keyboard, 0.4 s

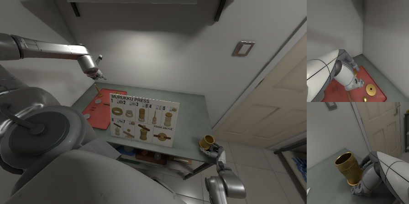R 333 668 246, -47 53 71, 84 1 55, 37, tips 13 15 134, 18 87 135, 7 48 68, -11 46 60. L -384 436 658, 25 86 45, 91 -5 -41, 17, tips 15 -27 135, 16 -73 136, 7 -47 80, -11 -44 72. Base. Head 32 47. Camera 684, 0 73 68, 100 0 0

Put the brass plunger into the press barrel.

R> x15 thumb 1 0 1 L> a81 f46 w38 k3 j3 x1
